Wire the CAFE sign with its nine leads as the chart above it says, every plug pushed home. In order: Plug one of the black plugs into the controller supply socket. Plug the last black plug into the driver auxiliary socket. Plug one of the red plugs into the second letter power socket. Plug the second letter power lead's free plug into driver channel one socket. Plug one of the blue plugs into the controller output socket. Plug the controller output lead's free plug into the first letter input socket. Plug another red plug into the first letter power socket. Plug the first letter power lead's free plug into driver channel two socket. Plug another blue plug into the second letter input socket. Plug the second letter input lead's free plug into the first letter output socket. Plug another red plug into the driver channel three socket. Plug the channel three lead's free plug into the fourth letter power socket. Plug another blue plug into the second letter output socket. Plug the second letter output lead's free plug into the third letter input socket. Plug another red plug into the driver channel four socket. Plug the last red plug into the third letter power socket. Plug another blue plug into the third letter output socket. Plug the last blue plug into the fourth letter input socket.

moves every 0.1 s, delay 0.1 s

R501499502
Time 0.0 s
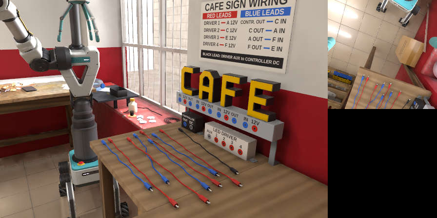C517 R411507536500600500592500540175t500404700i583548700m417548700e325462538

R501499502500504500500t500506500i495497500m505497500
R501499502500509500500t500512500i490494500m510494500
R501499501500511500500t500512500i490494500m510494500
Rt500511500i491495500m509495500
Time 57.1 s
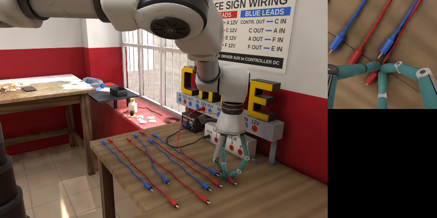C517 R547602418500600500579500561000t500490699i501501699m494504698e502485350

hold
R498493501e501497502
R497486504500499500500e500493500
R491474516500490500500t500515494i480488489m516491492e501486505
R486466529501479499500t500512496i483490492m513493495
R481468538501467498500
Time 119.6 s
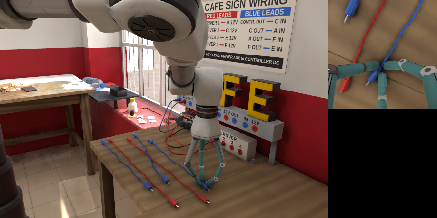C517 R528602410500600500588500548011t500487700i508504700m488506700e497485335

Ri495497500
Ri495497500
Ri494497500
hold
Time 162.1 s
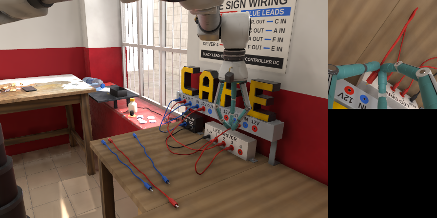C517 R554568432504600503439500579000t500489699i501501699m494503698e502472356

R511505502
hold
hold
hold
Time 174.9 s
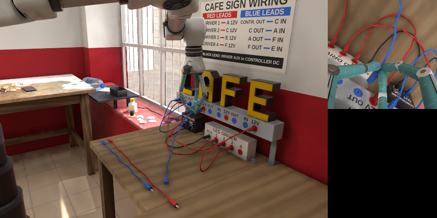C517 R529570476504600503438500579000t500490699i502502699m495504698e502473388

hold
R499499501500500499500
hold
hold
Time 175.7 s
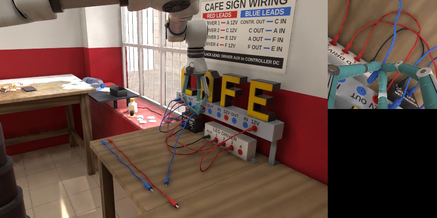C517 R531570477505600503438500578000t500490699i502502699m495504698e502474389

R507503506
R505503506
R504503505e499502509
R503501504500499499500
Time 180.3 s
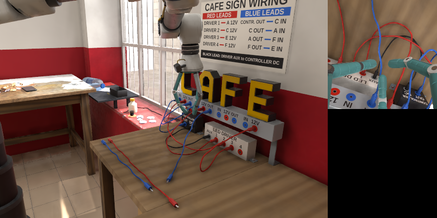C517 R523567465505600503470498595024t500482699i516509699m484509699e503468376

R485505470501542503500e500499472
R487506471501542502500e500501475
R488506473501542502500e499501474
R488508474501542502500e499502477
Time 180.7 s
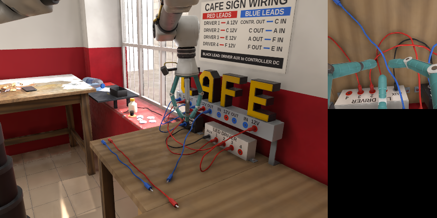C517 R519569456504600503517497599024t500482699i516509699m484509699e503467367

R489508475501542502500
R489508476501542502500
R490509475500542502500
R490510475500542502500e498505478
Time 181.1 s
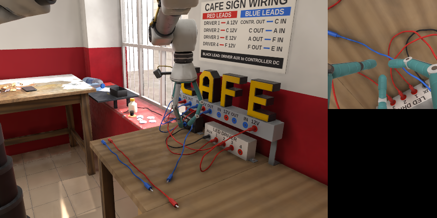C517 R516572447503600502561496579024t500482699i516509699m484509699e502469360

R490511475500542502500e498506479
R490511475500542502500e497505478
R490513475500542501500e497507479
R490515474500542501500e496508476
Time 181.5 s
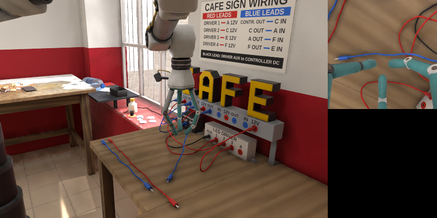C517 R513577439502600501590498543024t500482699i516509699m484509699e501470353

R491515474500542501500
R490519472500542501500
R490522472500541501500
R490525474500537501500e495524475
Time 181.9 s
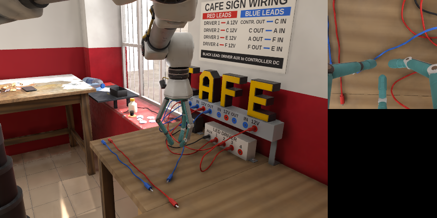C517 R510583430501600501600499496024t500482699i516509699m484509699e500474345

R492526477500531501500e494525478
R493526482499521501500e496523483
R496524487e498517491
R497519493e499512496
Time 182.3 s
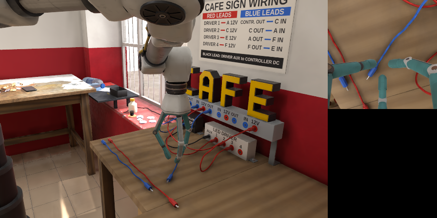C517 R508592423500600500595500468024t500482699i516509699m484509699e499481340

R498513496e499508497
R498506499e499504497
R498502500e499502497
Re500499499
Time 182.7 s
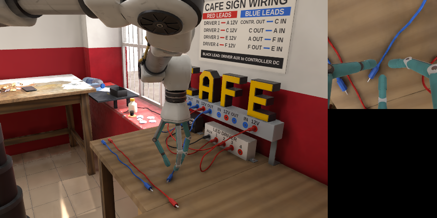C517 R508595422500600500595500468024t500482699i516509699m484509699e499483340

hold
hold
hold
hold
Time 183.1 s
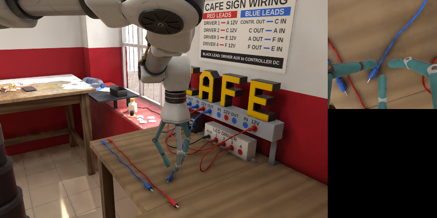C517 R508595422500600500595500468024t500482699i516509699m484509699e499483340

hold
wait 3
R497505496500502499500
R496512493501504499500
R496516492
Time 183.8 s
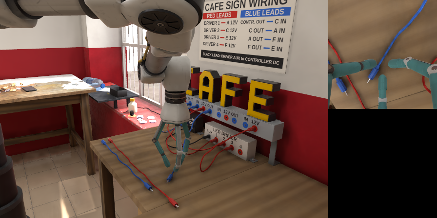C517 R508597421500600500594500466024t500482699i516509699m484509699e499484339

R497515495500503500500
R498511498
R498508500
hold
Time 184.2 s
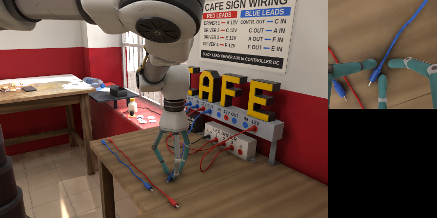C517 R507602420500600500593500464024t500482699i516509699m484509699e499486339

hold
Ri499499500m501499500
Rt500505499i493496498m507496498
Rt500510497i488493496m512493496
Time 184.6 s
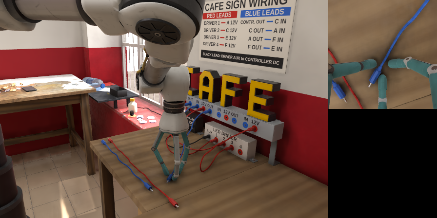C517 R507602420500600500593500464020t500483699i514508699m486508699e499486339

R499499501t500511497i487492496m513492496
Rt500495501i507503502m493503502
R499499501t500493502i511506504m489504503
R499500500t500492502i512507503m487505503
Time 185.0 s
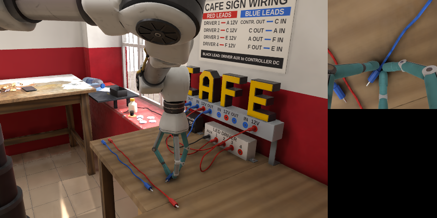C517 R507602420500600500593500464013t500485698i510505698m490507698e499486339

Rt500497501i504503501m495502501
Rm497502501
Rt500499501
hold
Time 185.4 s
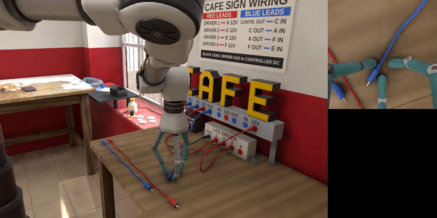C517 R507602420500600500593500464025t500481700i516510699m483509700e499486339

Rm499501501
Rt500500501
Rt500505500i496497500m504498500
R499500500t500506500
R499500500t500507500i496497500m505497500
Rt500506500i496498500m504497500
Rt500506500i496498500m504497500
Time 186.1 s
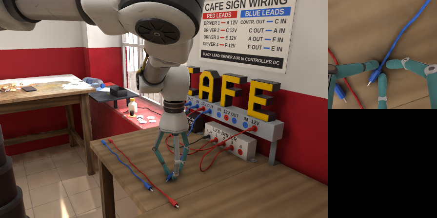C517 R507602420500600500593500464015t500487700i512507699m487507700e499486339

Rt500501499i496498500m501500499
R499500499i495497500
Ri495497500
Ri495497500m500499500
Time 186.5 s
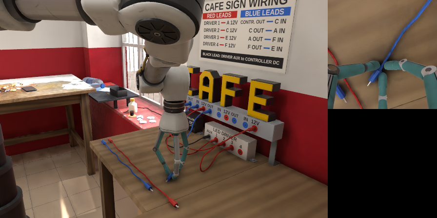C517 R507602420500600500593500464011t500488700i508504700m488508699e499486339

Ri495497500
Ri494497499m499500500
Ri494497499
Ri494497499
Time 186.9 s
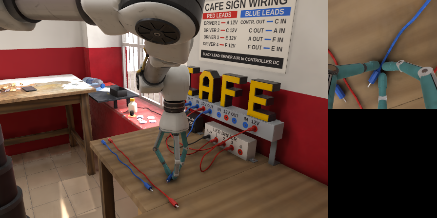C517 R507602420500600500593500464009t500487700i504503700m487508699e499486339

Rt500506498i492495496m508495497
Rt500513495i484490491m517490493
Rt500517494i480488489m520488492
Rt500513495i484490491m512492495
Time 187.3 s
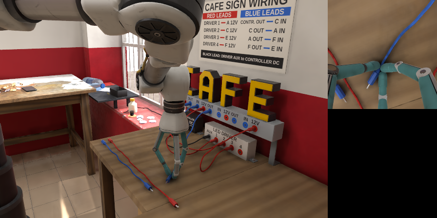C517 R507602420500600500593500464001t500489699i502502699m494504697e499486339

Ri484490492
hold
R499496501
R499490501
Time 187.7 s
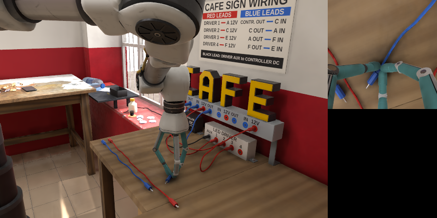C517 R507602420500600500593500464000t500490698i502502699m494504697e499486339

R501477505
R504457511e499482498
R507446518500494500500e501476504
R509447524500482499500e502476511
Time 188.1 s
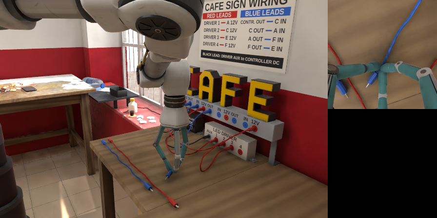C517 R508596421500600500593500464000t500490698i502502699m494504697e498484339

R509458524500470499500
R509468523500462499500
R509474522500459499500e504488517
R508478521500458499500e503488516
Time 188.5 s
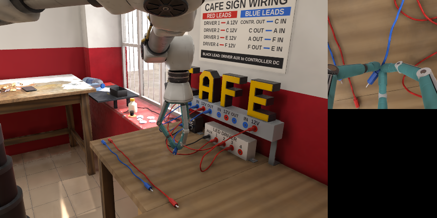C517 R511581428501600501599499490000t500490698i502502699m494504697e499477342

R508482521500458499500e503488516
R508485520500458499500
R509485519499458499500
R509486519499458499500
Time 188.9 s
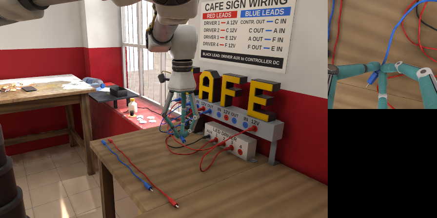C517 R515574436502600501591498542000t500490698i502502699m494504697e501472350

R509487519499458498500
R508489519500458498500e503497516
R509490519500458498500e502494514
R509490519500458498500
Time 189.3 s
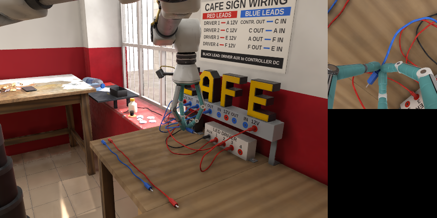C517 R518571442503600501561497579000t500490698i502502699m494504697e502471355

R510491520499458498500
R511491520499458498500
R511492521499458498500
R512493522499458498500
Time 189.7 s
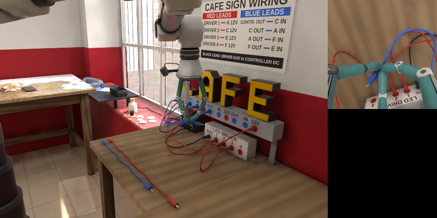C517 R522568449503600502517497598000t500490698i502502699m494504697e503470361

R513494524499458498500e502500524
R515496525498458498500
R516498526499460498500
R518500525499464498500
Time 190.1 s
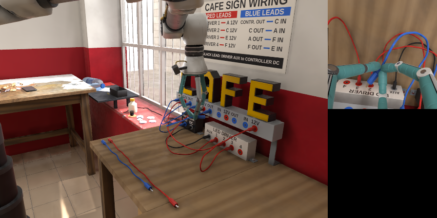C517 R527567456504600502470499595000t500490698i502502699m494504697e503470370

R518503523499472498500
R518506521500483498500
R515508517
R511506511
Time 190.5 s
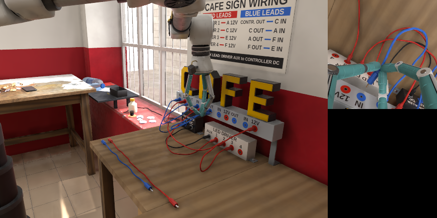C517 R533568464505600503443500582000t500490698i502502699m494504697e503473377

R507503507
hold
hold
hold
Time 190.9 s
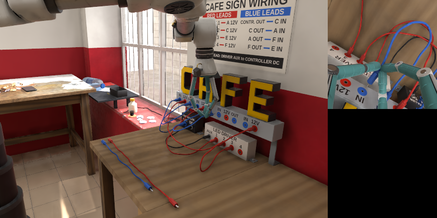C517 R536570466505600503442500582000t500490698i502502699m494504697e503475379

R498499500
Re500498502
hold
hold
hold
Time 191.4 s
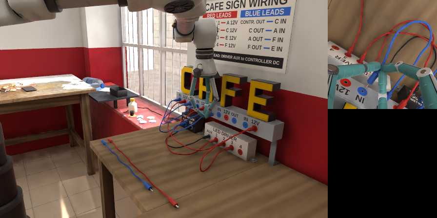C517 R536570467505600503442500582000t500490698i502502699m494504697e503474380

hold
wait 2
R498498499
hold
hold
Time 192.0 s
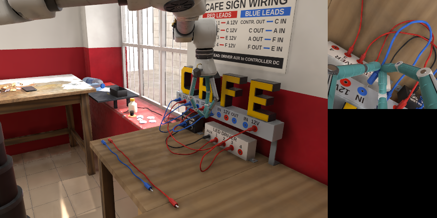C517 R536570466505600503443500582000t500490698i502502699m494504697e503474379

hold
R503499502499499501500
R507499504499498501500
R509501506499498501500
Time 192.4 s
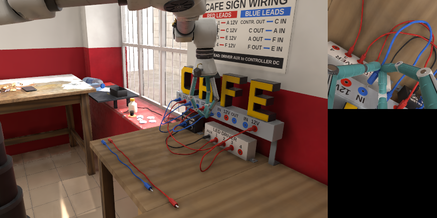C517 R537570466504600503442500581000t500490698i502502699m494504697e503474381

R508503507
R506504506
R504503505
R502502504501500498500
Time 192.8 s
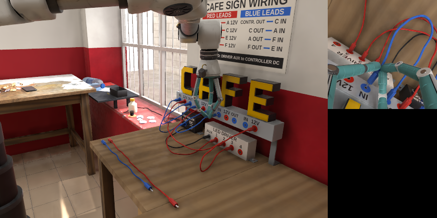C517 R540571468504600502441500581000t500490698i502502699m494504697e503476384

R502500503502500497500
R502498502502500496500
R502497502502500496500
R502497502502500497500t500513495i482489491m512492495
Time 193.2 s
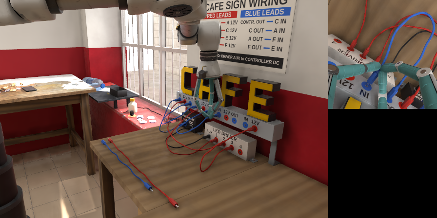C517 R541572469507600504441501581000t500490698i502502699m494504697e503476383

Rt500515495i480488490m514491494
Rt500517493i478486488m516490492
Rt500518493i477486487m517489492
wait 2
R502498502501500498500t500527488i466480479m528483484
